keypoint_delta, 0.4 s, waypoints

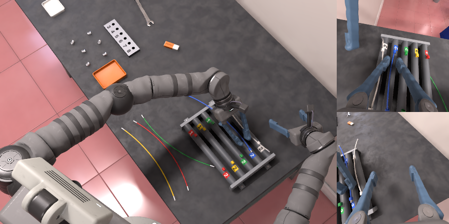R 340 1461 615, -23 71 67, 95 2 30, 100. L 181 1486 555, 40 73 -55, -80 0 -59, 19. Camera 1539, -5 91 41, 100 6 0

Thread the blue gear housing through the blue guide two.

R500500500 L492502511500499500500499500
